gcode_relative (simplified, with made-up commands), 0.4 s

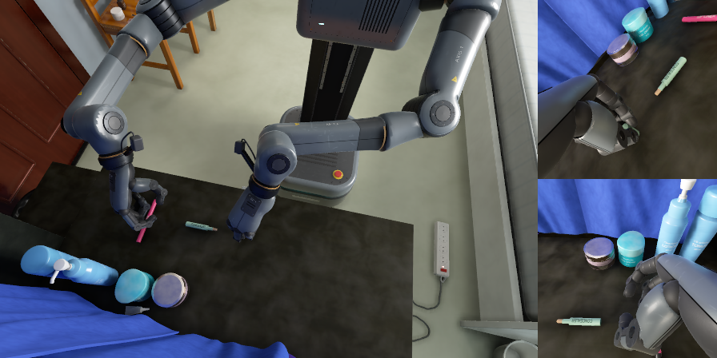R 641 -358 829, -2 55 -83, 95 -26 -20, 12, tips 17 27 107, 26 66 109, 6 44 75, -13 40 67. L 616 -162 786, 0 -1 -100, -94 34 -1, 2, tips 17 -39 124, 24 -57 125, 6 -58 125, -13 -40 63. Camera 801 -58 1462, -42 -10 -90, -22 98 0

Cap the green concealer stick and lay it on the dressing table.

T1 G91 G1 X-0.4 Y21.0 Z-5.9 A-10.7 B-0.2 C0.0 S12.2
T2 G91 G1 X2.5 Y19.0 Z49.3 A-11.6 B-0.4 C0.1 S0.0
T2 M100 (ring) -0.1 -0.5 -3.3
